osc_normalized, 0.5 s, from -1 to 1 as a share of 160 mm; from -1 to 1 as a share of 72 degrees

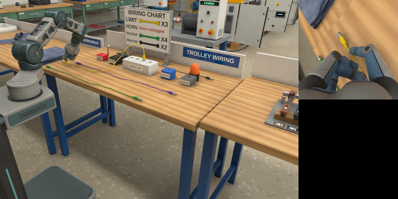R 631 394 897, 2 60 -80, -3 -80 -60, 0, tips 0 21 129, 18 0 157, 0 -19 96, -18 0 158. Base. Camera -477 -1098 1468, 73 50 -46, 57 -82 0

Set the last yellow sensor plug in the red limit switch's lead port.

[0.012, 0.269, -0.068, -0.001, -0.003, -0.091, 1.00, 0.000, 0.000, 0.000, 0.000, 0.000, 0.000, 0.000, 0.000, 0.000, 0.000, 0.000, 0.000, 0.000, 0.000, 0.000]
